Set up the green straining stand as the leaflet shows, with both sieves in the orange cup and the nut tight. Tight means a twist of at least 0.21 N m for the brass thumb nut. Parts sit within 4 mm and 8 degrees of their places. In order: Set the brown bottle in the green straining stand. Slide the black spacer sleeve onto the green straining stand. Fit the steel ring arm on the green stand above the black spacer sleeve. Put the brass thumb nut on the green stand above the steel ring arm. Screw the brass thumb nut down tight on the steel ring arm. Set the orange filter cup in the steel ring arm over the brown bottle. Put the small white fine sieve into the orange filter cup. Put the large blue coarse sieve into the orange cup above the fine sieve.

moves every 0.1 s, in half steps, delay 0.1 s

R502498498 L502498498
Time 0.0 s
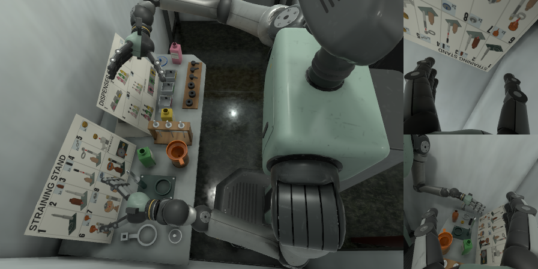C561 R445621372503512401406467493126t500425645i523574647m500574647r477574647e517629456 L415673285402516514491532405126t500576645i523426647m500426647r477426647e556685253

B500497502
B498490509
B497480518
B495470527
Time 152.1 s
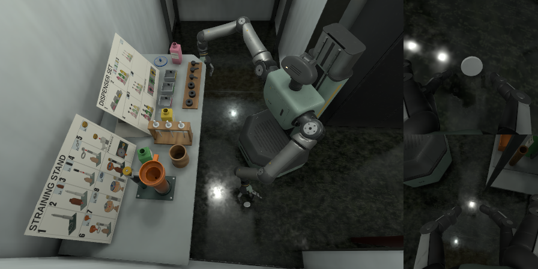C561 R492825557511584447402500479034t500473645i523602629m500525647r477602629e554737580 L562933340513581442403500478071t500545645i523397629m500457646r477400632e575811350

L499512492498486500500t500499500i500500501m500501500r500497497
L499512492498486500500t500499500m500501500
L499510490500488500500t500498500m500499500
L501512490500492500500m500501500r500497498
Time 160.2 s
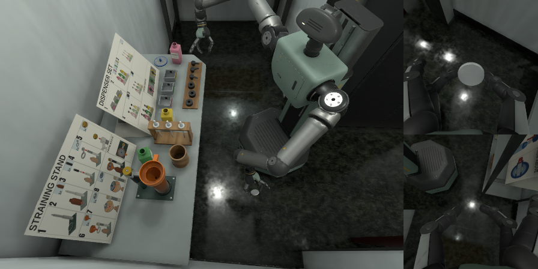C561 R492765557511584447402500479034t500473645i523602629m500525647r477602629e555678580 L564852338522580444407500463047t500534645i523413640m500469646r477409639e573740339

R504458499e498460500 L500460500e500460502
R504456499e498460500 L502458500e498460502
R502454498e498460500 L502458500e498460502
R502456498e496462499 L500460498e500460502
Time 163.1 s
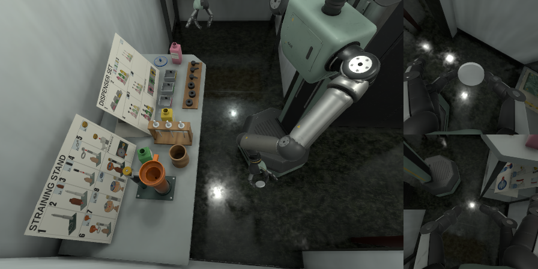C561 R492716557511584447402500479034t500473645i523602629m500525647r477602629e555629580 L564803338523580444407500463047t500534645i523413640m500469646r477409639e573690339

R504454499e498460500 L502456500e500458502
R504454499e498460500 L502456500e498458502
R504456499e496460499 L500458498e498460502
R504458499e496462499 L502460500e500460502
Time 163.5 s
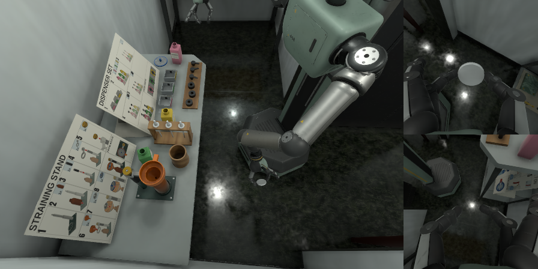C561 R492707557511584447402500479034t500473645i523602629m500525647r477602629e555620580 L564794338522580444407500463047t500534645i523413640m500469646r477409639e573681339

R502458498e496460499 L502460500e500460502
R502454498e496460499 L502456498e498458502
R504456499e496460499 L502456498e498458502
R504456499e496460499 L502456500e498458502
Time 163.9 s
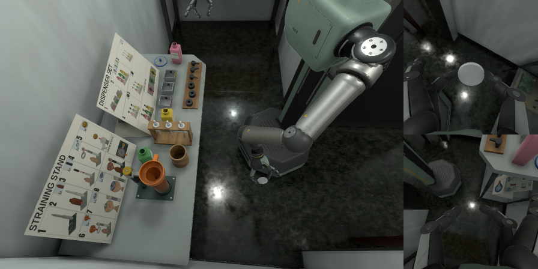C561 R492698557512584447402500479034t500473645i523602629m500525647r477602629e555611580 L564785338522580444407500463047t500534645i523413640m500469646r477409639e573672339

R504456499e496460499 L502458500e500458502
R502456498e496460499 L502458498e500460502
R502452498e496458499 L502454498e498456502
R504454499e498458500 L500454500e498456502
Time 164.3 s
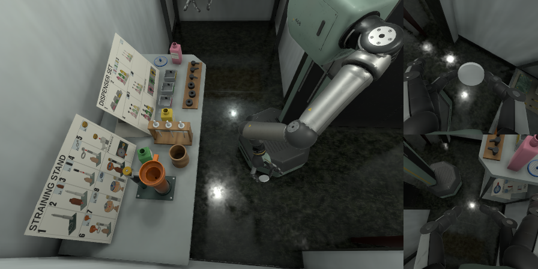C561 R492688557511584447402500479034t500473645i523602629m500525647r477602629e555601580 L564776338523580444407500463047t500534645i523413640m500469646r477409639e574663339

R504454499e498458500 L500456500e498458502
R504456499e496462499 L502458500e500460502
R504456499e496460499 L502458498e500458502
R504456499e496458499 L502456498e498456502
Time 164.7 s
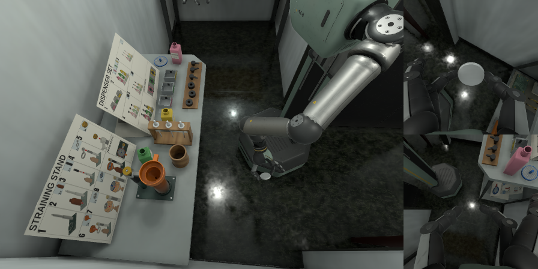C561 R492679557511584447402500479034t500473645i523602629m500525647r477602629e555592580 L564766338522580444407500463047t500534645i523413640m500469646r477409639e573653339

R504454499e496458499 L502456500e498458502
R502454498e496460499 L502456500e498458502
R504456499e496462499 L504458499e500460502
R504454499e496460499 L502456498e498458502
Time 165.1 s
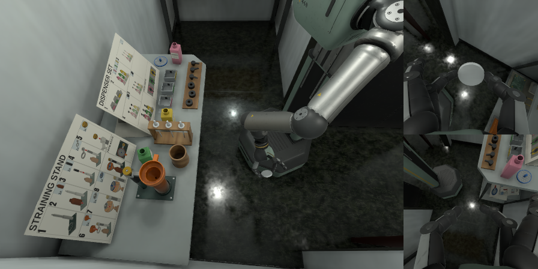C561 R492670557511584447402500479034t500473645i523602629m500525647r477602629e555582580 L564757338523580444407500463047t500534645i523413640m500469646r477409639e573644339

R504456499e496460499 L502458498e498458502
R504460499e496462499 L502460500e497460504
R504464499e496464499 L502464500e499464506
R504470499e494470499 L502472500e499470506
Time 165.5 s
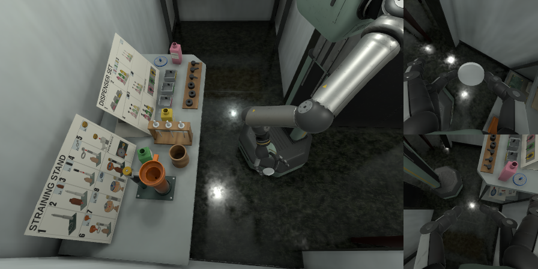C561 R492661557511584447402500479034t500473645i523602629m500525647r477602629e555573580 L564748338522580444407500463047t500534645i523413640m500469646r477409639e573635339

R504478499e496480499 L502480498e499478504
R504486499e496490499 L502486498e498486502
hold
hold
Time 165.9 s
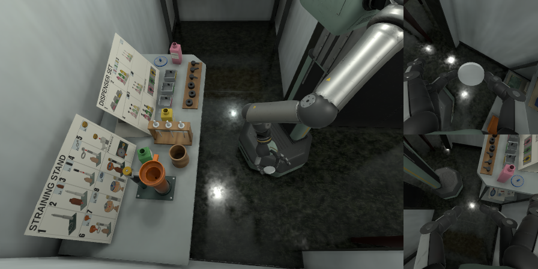C561 R492656557511584446402500479034t500473645i523602629m500525647r477602629e555568580 L564743338523580444407500463047t500534645i523413640m500469646r477409639e573630339

hold
R505494497t500501500m500499500 L500496500500500502500
R506496487t500502500m500496499 L494482511503500505500e490480497
R510498475t500505499i500497503m500491498r500497503 L488464525511500506500e486460488
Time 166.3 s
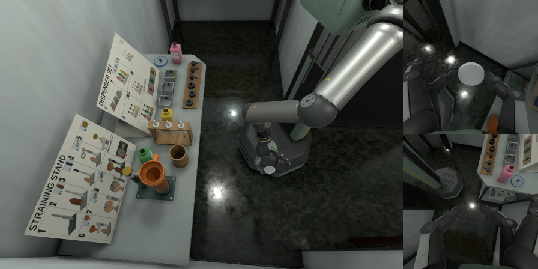C561 R492656556512584446402500479034t500473645i523602629m500525647r477602629e555568580 L564743338522580444407500463047t500534645i523413640m500469646r477409639e573630339

R513500466496498499500t500501500i500501500m500499500r500501500 L483454532519498507500e501448468
R514500460492496501500 L483452536527496510500e521448453
R516500448490494501500i500501499r500501499 L482450538533494513500e537448443
R517500438488492500500 L482452538536494513500e544452444
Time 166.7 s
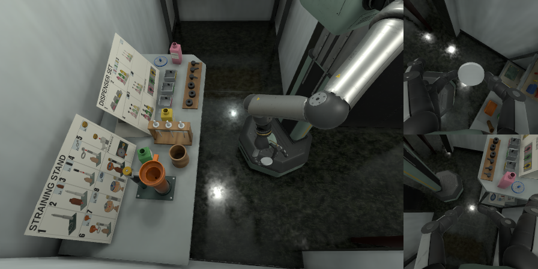C561 R494657549513582444403499477028t500476645i523602629m500522647r477602629e557569581 L559733346517589458408500461047t500534645i523413640m500469646r477409639e574620333

R520502430486492500500 L485454536536494513500
R520504428482492499500i500502498r500502498 L483456536537492511500
R520504428482490499500i500503497 L485460534537490509500
R520504428482490499500r500503497 L486462530537490509500
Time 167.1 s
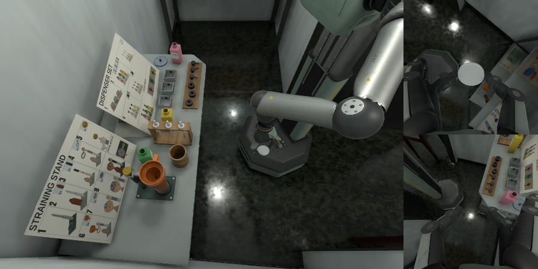C561 R497658533517575436404497472030t500475645i523600631m500523647r477600631e557572582 L555723355511598485410503457047t500534645i523413640m500469647r477409639e584610321

R521506424480490501500 L486464528537490509500e563492467
R521504424480490501500 L486466526537488509500e561496472
R523504426480492501500 L490468527537488509500e554492477
R523506426480490501500 L488468527537488509500
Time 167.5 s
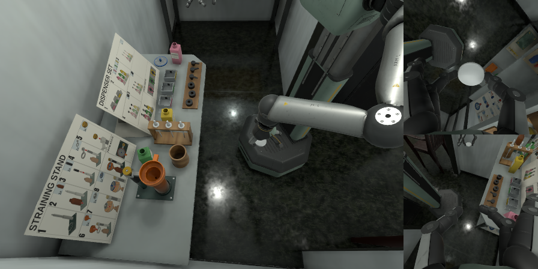C561 R501659517522565427407492465030t500475645i523601631m500523647r477600631e556577582 L551716362505599513414510451047t500534645i523413640m500469647r477409639e597608314

R520504428480490501500 L490470525535486509500
R521506426480490499500 L488470525535486507500
R521506426482492499500 L488472525537486507500
R519506426482492501500 L490474525537486509500
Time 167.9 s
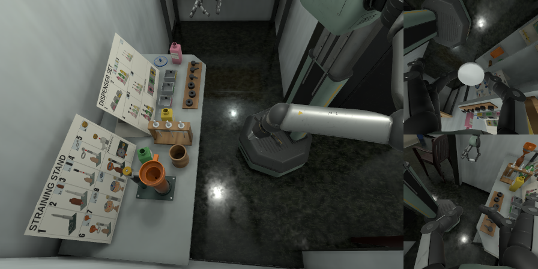C561 R504661500527553420410486460030t500475645i523601631m500523647r477600631e553583582 L548709368497592538418520446047t500534645i523413640m500469647r477409639e607606310

R521504426482492501500 L491472523535486509500
R523504426484492502500 L493474523535486507500
R520506428484494502500 L490474525535486507500
R521506426486494502500 L490474525535488509500
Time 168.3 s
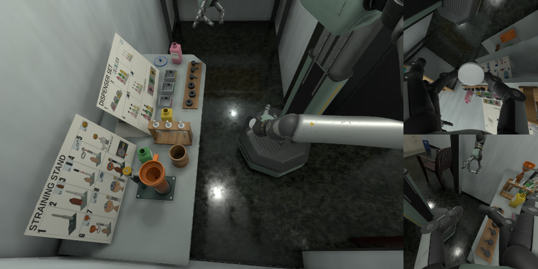C561 R508662484532543415413479456030t500475645i523601631m500523647r477600631e548590580 L546703374487578561423530444047t500534645i523413640m500469647r477409639e616608308

R521506426486494500500 L488474525535488509500
R521506426488494500500 L490476525537488509500
R521506426488494500500 L490474525537488509500
R521504426488496500500 L490474525537488509500
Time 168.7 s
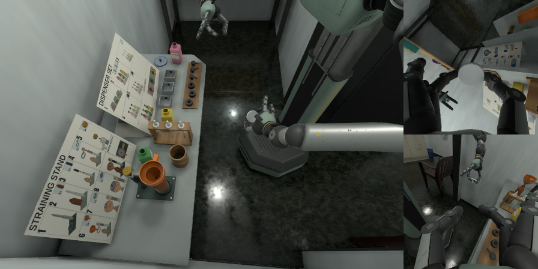C561 R512664468536534413415475454030t500475645i523601631m500523647r477600631e542600576 L543697380477559577426541447047t500534645i523413640m500469647r477409639e622611308

R521504426490496501500 L490474527537488511500
R521506426492496501500 L490474529537488511500
R521506426492496501500 L488474529537490511500
R521506426492496501500e471542461 L488472531537492511500
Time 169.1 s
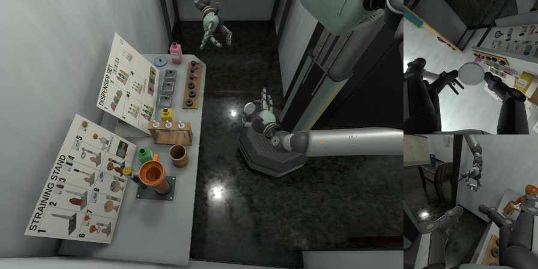C561 R515665451539528412416471453030t500475645i523601631m500523647r477600631e536611570 L540691386467534588427550453047t500534645i523413640m500469647r477409639e626616309

R520504430492498501500e473540462 L486472530534492513500e498534512
R520504434494498501500 L486470530536492513500
R518506442496498499500 L485468532536494513500
R516504446496498499500 L485470534536494513500
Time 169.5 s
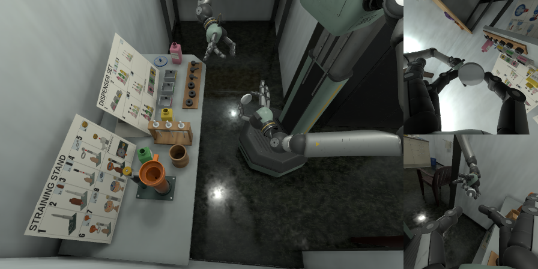C561 R519666436541523412418468453030t500475645i523601631m500523647r477600631e531620562 L536684392460507592425555463047t500534645i523413640m500469647r477409639e626623312

R515504454496500501500 L485470534533496513500
R512502459 L486472530529496510500
R511502467498500500500 L488474525523498509500
R510502471 L491478523519498507500
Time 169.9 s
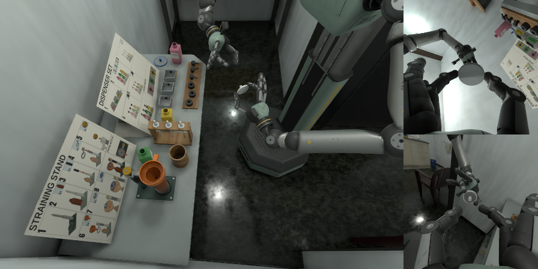C561 R521667426542521412418467453030t500475645i523601631m500523647r477600631e528626555 L533677399458483589422557474047t500534645i523413640m500469647r477409639e625634317

R509500477 L491478521511498506500
R506498485 L491478517506500503500
R505498493 L497486510
R502500498
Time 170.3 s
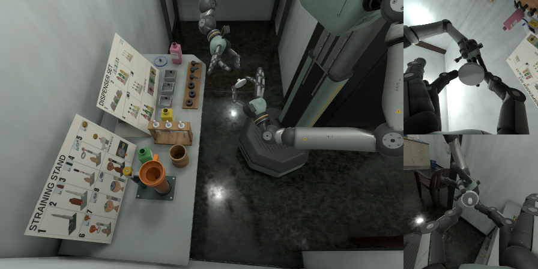C561 R522668421542521412418467453030t500475645i523601631m500523647r477600631e526629551 L531673402459474587420556478047t500534645i523413640m500469647r477409639e624639320

L502498502
R502498500
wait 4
R502498502
R501500504 L504500503
hold
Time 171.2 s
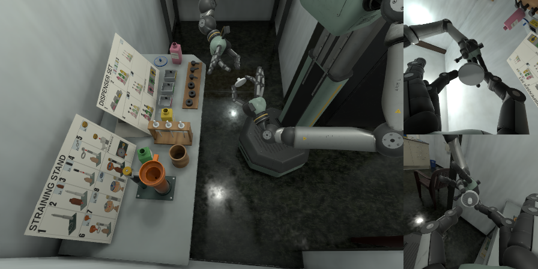C561 R522668421542521412418467453030t500475645i523601631m500523647r477600631e526630551 L530672403458475587420556478047t500534645i523413640m500469647r477409639e624639320

hold
hold
R507504493t500503500i500502498m500496500r500502498 L502498500
R510508483498500500500t500503499m500494498
R513510478t500510497i500499500m500484495r500499500
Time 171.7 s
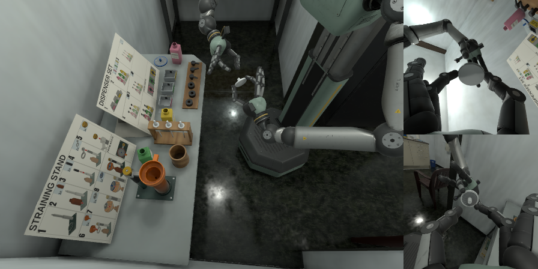C561 R522669421542521412418467453029t500476645i523601631m500522647r477600631e526630551 L531673403458475587420556478047t500534645i523413640m500469647r477409639e624639320

R516510476t500502500i500502498m500499500r500503497
R515508478t500504499m500495499r500503498
R513506480t500498501i500503498m500507502r500502498
R510506483r500504496
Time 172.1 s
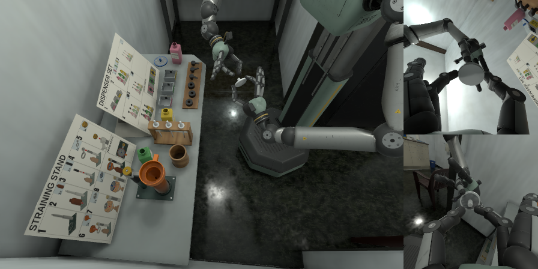C561 R525671415542520411418466454016t500481644i523598633m500514645r477599633e526634547 L531673403458475587420556478047t500534645i523413640m500469647r477409639e624639320

R510504485500498500500i500504496
R510502489t500499501i500503497m500502501
R507500491
hold
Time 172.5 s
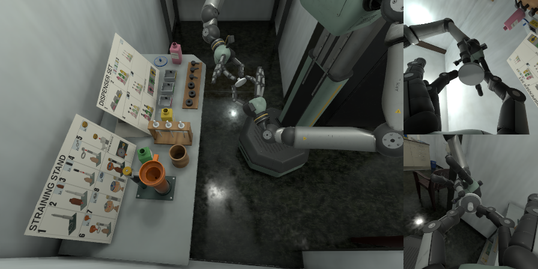C561 R526672412543520412418467453022t500480644i523601630m500519646r477602629e525635544 L531673403458475587420556478047t500534645i523413640m500469647r477409639e624639320

hold
hold
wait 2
R502500498t500504500m500497500
Rt500505500m500495500
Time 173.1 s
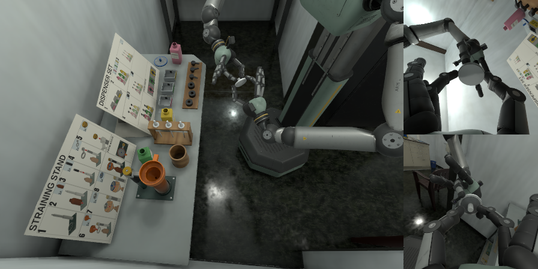C561 R527672411543520412418467453022t500479645i523602629m500519647r477603629e525636544 L531673403458475587420556478047t500534645i523413640m500469647r477409639e624639320

R504500499t500505500
Rt500505500m500495500
Rt500505500m500495500
Rt500502499m500497499
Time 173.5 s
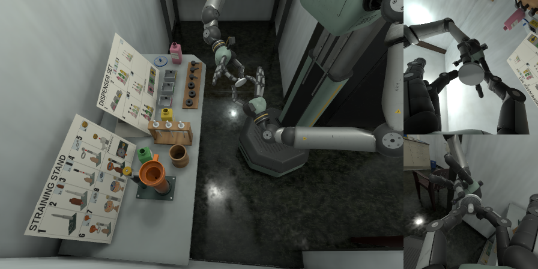C561 R527672411543520412418467453013t500484645i523602629m500514647r477603629e525636543 L531673403458475587420556478047t500534645i523413640m500469647r477409639e624639320

Rt500509496i500497503m500486494r500497503
Rt500516492i500494505m500475487r500495504
Rt500520491m500471484r500494505
Rt500520490i500494505m500471483r500494505
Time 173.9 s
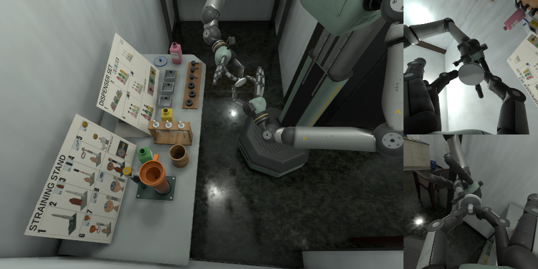C561 R527672411543520412418467453006t500487644i523599632m500511646r477599632e525636543 L531673403458475587420556478047t500534645i523413640m500469647r477409639e624639320

Ri500494505m500471483r500494505
Ri500493505r500493505
Rt500518491i500493505m500472484r500493505 Lt500497500m500505499r500498498
Rt500516493m500475487r500493504 Lt500499500m500502500r500499499
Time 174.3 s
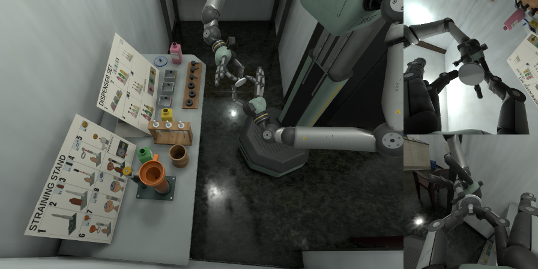C561 R527672411543520412418467453006t500488644i523593637m500511646r477593637e525636543 L531673403458475587420556478047t500534645i523413640m500469647r477409639e624639320

Rt500510496i500494504m500484493r500493504 Lt500501500m500499500r500499500
Rt500507497i500495503m500488495r500493504
Ri500497502r500493504 Lt500501500m500499500
Rr500493503 Lt500501500m500499500
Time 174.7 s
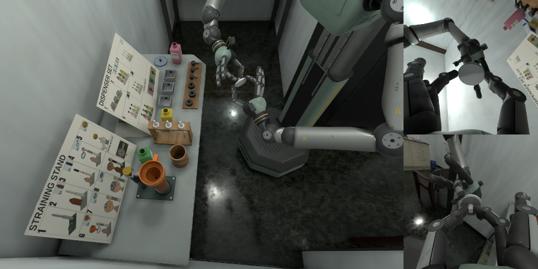C561 R527672411543520412418467453007t500487644i523586642m500511646r477584642e525636543 L531673403458475587420556478049t500535645i523413640m500468647r477410639e624639320

Ri500499500 Lt500503500m500497500r500501501
Ri500500499r500496501 Lt500507500i500495497m500492500r500496497
Lt500510500i500490494m500489500r500492494
Ri500497501 Li500488492r500491493
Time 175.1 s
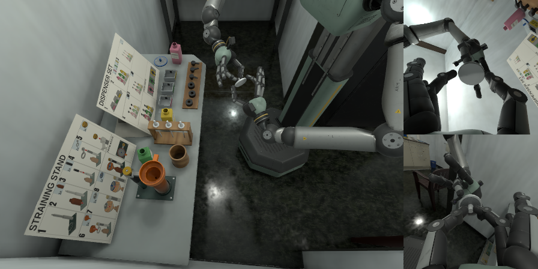C561 R527672411543520412418467453007t500487644i523584642m500511646r477578645e525636543 L531673403458474587420556478057t500539645i523411639m500464647r477408638e624639320

Ri500494503 Li500490493
Li500493494r500494494
hold
Lr500497497
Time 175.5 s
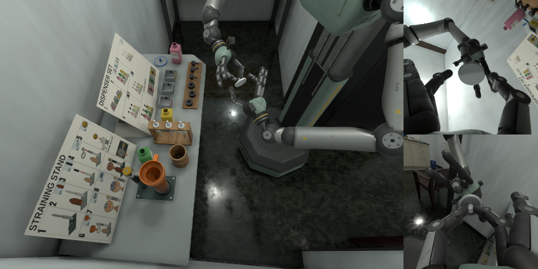C561 R527672411543520412418467453007t500487644i523580644m500511646r477577645e525636543 L531673403458475587420556478071t500545645i523399631m500457647r477401632e624639320

Lr500498498
Li500498498
hold
Lr500498498
L504500499i500497498r500495495
L512506488
L522518475i500496496r500494495
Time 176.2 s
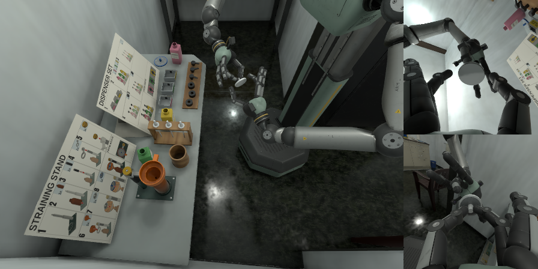C561 R527672411543520412418467453007t500487644i523579645m500511646r477577645e525636543 L531673403459474587420556478071t500545645i523402634m500457647r477403634e624639320

L532538472500498500500i500496497
L542558476498496498500r500497498
L548578489493490495500r500498498
L550592501487484490500
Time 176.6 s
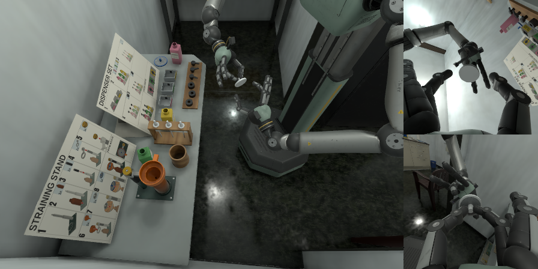C561 R527672411543520412418467453007t500487644i523579645m500511646r477577645e525636543 L537681397457475587421557477071t500546645i523398630m500457647r477399630e628640321

L550598515484480488500
R501496504 L546598521484478486500r500499499
R496488512506500501500 L543598526482476483500
R489480521514498504500 L540598530480476483500e523524525
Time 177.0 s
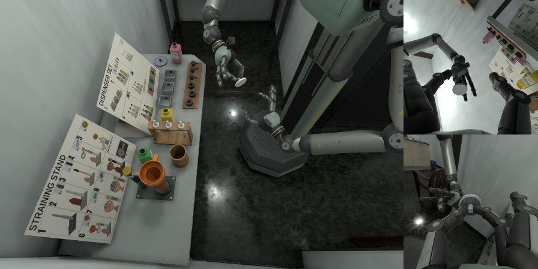C561 R527672411543520412418467453007t500487644i523579645m500511646r477577645e525636543 L546699398446487583429559462071t500546645i523398629m500457647r477398630e635644324

R486472524521496505500 L538598532480474483500e520530531
R484466524527494506500t500509497i500499500m500486494 L534598533480474483500
R485460522531494509500t500510496m500484493r500501500 L534600533481474481500
R483458522535494511500t500512495m500482491 L532600531481474481500
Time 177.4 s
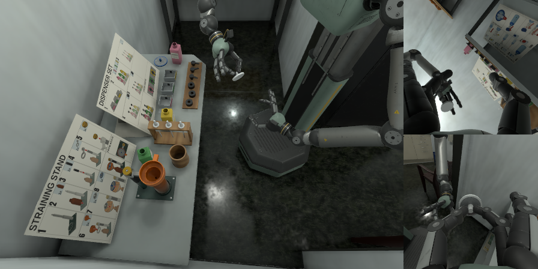C561 R524667416544534417420472446007t500487644i523579645m500511646r477577645e521628545 L554724405429508570447560440071t500546645i523398629m500457647r477398629e640650331

R485456520537494511500t500514494m500479490 L528600532480474483500
R488458514537494509500t500515493m500477488e455442461 L522596529482476485500
R486456512537494509500t500517492m500475486 L519592525486480486500
R488458510537494509500m500474486 L516582518488484488500
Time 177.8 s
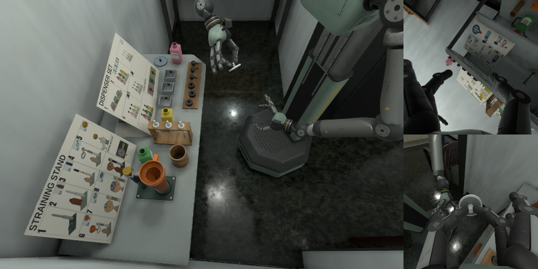C561 R520659420544557431424482437006t500487644i523578645m500511646r477578645e513617541 L560747411419526553467555423071t500546645i523398629m500457647r477398629e645661344

R491458509533496511500 L512572514489486490500
R493460505529496510500e469440449 L507558509491488493500
R495464503525496508500e474436454 L505544507495492495500
R497466504519498507500t500515493m500477488r500499501e477434462 L503534505497496495500
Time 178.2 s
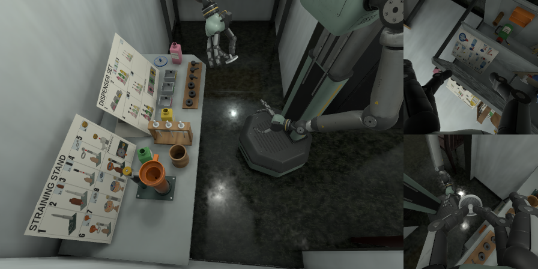C561 R518651422542573446427492432006t500488644i523578645m500511646r477578645e505605531 L562762414417535543478551417071t500546645i523398629m500457647r477398629e645668358

R500472502514498504500t500510496i500499501m500484493e489448476 L502518500
R500476502510498503500t500506497m500489495e493460481
R502486500
hold
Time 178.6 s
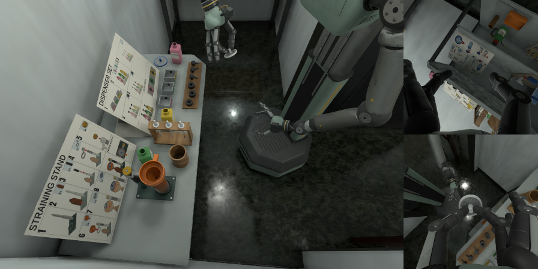C561 R516644423540582458428499430006t500487644i523578645m500511646r477577645e502593525 L563768414416537540482550415071t500546645i523398629m500457647r477398629e644670362

Rt500508497m500488495
R502498502t500509497m500487495
Rm500486494
B505503500
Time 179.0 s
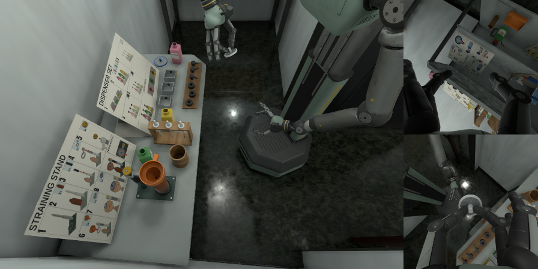C561 R516644423540582459428500430007t500487644i523577646m500511646r477577646e502593524 L563768414417538540482550415071t500546645i523398629m500457647r477398629e644670362

B513508501
B523514502
Rt500508497m500487495 B532520503
B541525503
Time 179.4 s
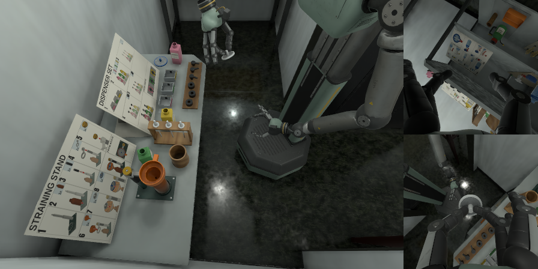C561 R512644418540582458429499430007t500487644i523577646m500511646r477577646e498593519 L559768408416538540482550415071t500546645i523398629m500457647r477398629e640670357

B547529504
B551532504
Rt500507497m500488495 B554533504
B557534505
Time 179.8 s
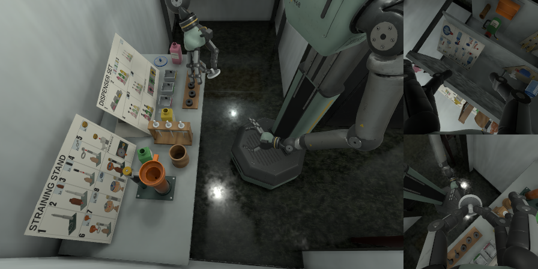C561 R497644395540582459429500429007t500487644i523577646m500511646r477577646e484593499 L544768387416538539483550415071t500546645i523398629m500457647r477398629e628670339

Rm500489495 B556534505
B555534505
B552533504
B546529504
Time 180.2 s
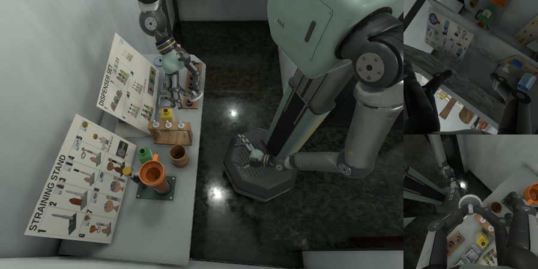C561 R483644373541582460430500428007t500487644i523577646m500511646r477577646e466593474 L530768365415538538484550415071t500546645i523398629m500457647r477398629e613670315

B541525503
L503498505 B533520503
B524515502
B514509501
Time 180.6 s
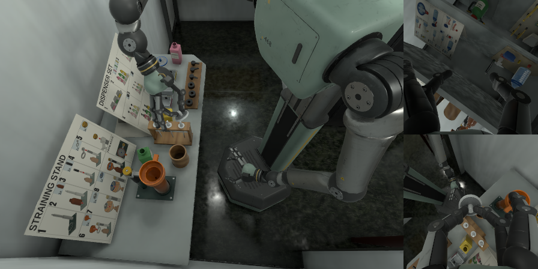C561 R471644353541582461431500427007t500487644i523577646m500511646r477577646e453592456 L518768346415538537485550415071t500546645i523398629m500457647r477398629e602670298

hold
hold
hold
hold
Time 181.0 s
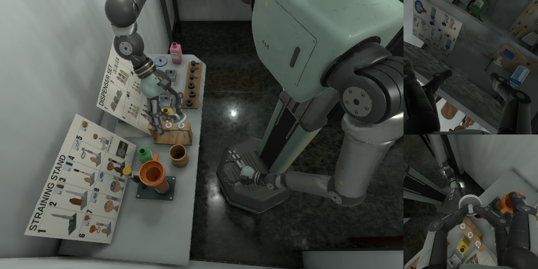C561 R470644351541582460431499427007t500487644i523577646m500511646r477577646e451592452 L517768344415537537485550415071t500546645i523398629m500457647r477398629e600670295

hold
hold
hold
hold
